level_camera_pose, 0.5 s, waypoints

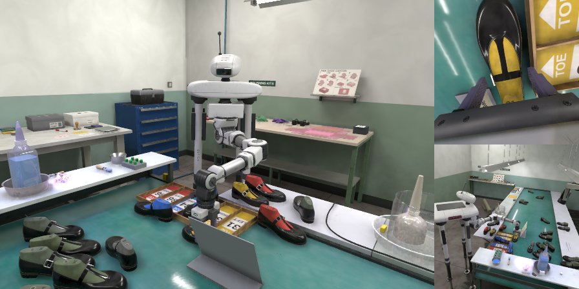R -32 584 929, 0 100 0, 62 0 78, 79. Base. Camera 1326, 0 24 97, 100 -2 0
R492646482500600500562500578079 B500500500

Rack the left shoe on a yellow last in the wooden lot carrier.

R492647482500600500562500578049
